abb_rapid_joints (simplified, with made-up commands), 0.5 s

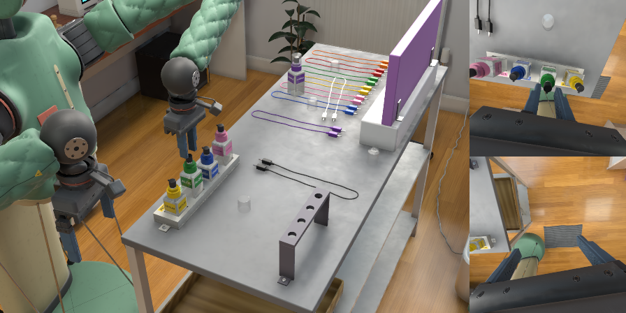R joints 110 82 -85 128 107 -107 49, 524 -444 286, 0 0 -100, 0 -100 0, 110. L joints 119 31 -109 132 107 -72 81, 511 9 164, 0 0 -100, -23 -97 0, 26. Torso joints 569. Base. Camera 1051 -1091 998, -29 76 -58, 95 32 -4
T_ROB_R: MoveAbsJ [109.7,81.8,-85.0,127.7,107.4,-107.3,48.7], v10, fine, tool0;
T_ROB_R: g_MoveTo 110.0;
T_ROB_L: MoveAbsJ [119.0,31.0,-109.0,131.5,106.7,-71.8,80.6], v10, fine, tool0;
T_ROB_L: g_MoveTo 26.5;
Set_torso [569.1];
Set_base [0.0,0.0,0.0];

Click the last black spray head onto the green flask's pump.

T_ROB_L: MoveAbsJ [118.5,30.9,-109.3,131.6,106.0,-71.5,80.9], v20, fine, tool0;
T_ROB_L: g_MoveTo 0.0;
